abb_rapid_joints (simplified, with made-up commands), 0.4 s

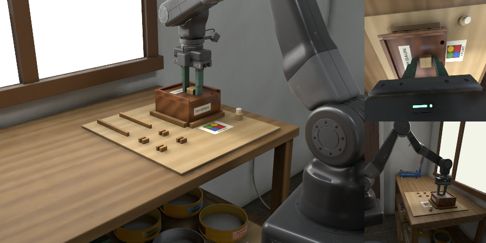R joints 16 40 75 1 65 84, 566 -200 97, 0 0 -100, -99 17 0, 42. Torso joints 373. Base. Camera -143 815 474, 55 -75 -36, -81 -59 -1
MoveAbsJ [15.8,40.0,74.9,0.6,65.2,83.7], v10, fine, tool0;
g_MoveTo 42.0;
Set_torso [373.4];
Set_base [0.0,0.0,0.0];

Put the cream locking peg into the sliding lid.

MoveAbsJ [18.0,30.9,85.3,-2.0,54.3,74.2], v150, fine, tool0;
g_MoveTo 34.0;
Set_base [-0.1,0.2,0.0];
